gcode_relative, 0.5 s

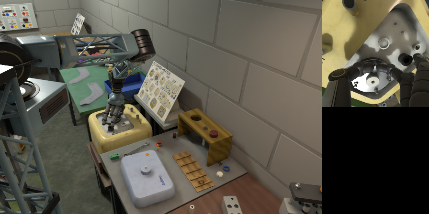R 715 -88 28, -14 2 -99, -98 15 14, 5, tips 0 -16 159, 30 107 170, 0 12 162, -30 107 170. Camera -456 -643 878, 83 19 -52, 23 -97 0

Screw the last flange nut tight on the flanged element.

G91 G1 X0.4 Y0.2 Z0.9 A0.2 B0.3 C-41.2 S0.0
M100 (thumb) 0.0 1.2 -0.7
M100 (index) 0.0 -6.6 3.9
M100 (ring) 0.0 -6.6 3.4
